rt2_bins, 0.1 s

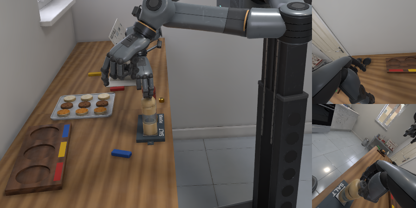R 460 18 1034, 0 -1 -100, 9 100 -1, 16, tips 16 30 123, 25 64 125, 6 62 123, -13 40 60. L 600 337 1222, 7 -19 -98, -91 -42 1, 46, tips 17 -4 124, 27 -88 125, 6 -44 75, -13 -40 66. Base. Camera 751 1391 1610, -21 -89 -41, -97 25 -6

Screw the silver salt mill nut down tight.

0 128 128 128 129 127 92 251 128 126 129 129 129 129 128 129 129 128 128 128 128 128 128 128 128 128 134 128 128 128 128 128 128 128 128 128 128 128 128 128 128 128
